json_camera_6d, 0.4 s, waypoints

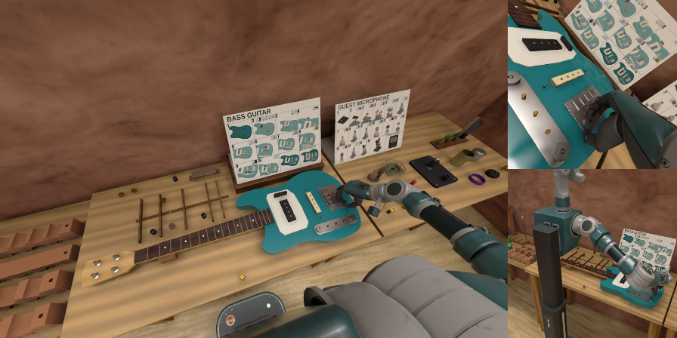R 372 134 769, 1 61 80, -62 -62 48, 26, tips 15 26 124, 24 68 125, 6 67 125, -10 40 66, -22 39 59. Base. Head -17 53. Camera 770, 0 -60 -80
{"arm": {"position": [0.372, 0.134, 0.769], "rotation": [-0.782, 0.500, -0.373, -0.623, -0.619, 0.477], "gripper": 0.026, "thumb": [0.015, 0.026, 0.124], "index": [0.024, 0.068, 0.125], "middle": [0.006, 0.067, 0.125], "ring": [-0.010, 0.040, 0.066], "little": [-0.022, 0.039, 0.059]}, "base": [0.000, 0.000, 0.000], "head": [-0.301, 0.921]}

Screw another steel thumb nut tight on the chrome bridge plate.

{"arm": {"position": [0.369, 0.134, 0.770], "rotation": [-0.126, 0.792, -0.597, -0.992, -0.101, 0.075], "gripper": 0.025, "thumb": [0.014, 0.026, 0.124], "index": [0.024, 0.067, 0.125], "middle": [0.007, 0.067, 0.125], "ring": [-0.010, 0.040, 0.066], "little": [-0.021, 0.039, 0.059]}, "base": [0.000, 0.000, 0.000], "head": [-0.303, 0.921]}
